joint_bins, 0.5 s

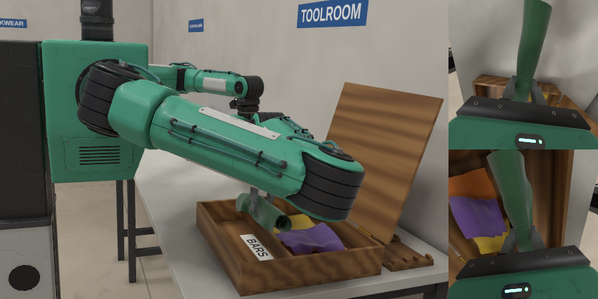R joints 72 40 -84 125 75 -88 -7, 440 -108 979, 0 8 -100, -100 -1 -1, 31. L joints 84 47 -86 118 86 -91 -19, 502 188 1039, 0 0 -100, 100 0 0, 31. Torso joints 710. Base. Camera 35 -1050 1378, 29 92 -24, 96 -29 4

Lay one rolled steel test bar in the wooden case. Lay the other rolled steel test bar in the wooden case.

112 125 117 120 106 140 125 50 128 128 128 128 128 128 128 50 128 128 128 128
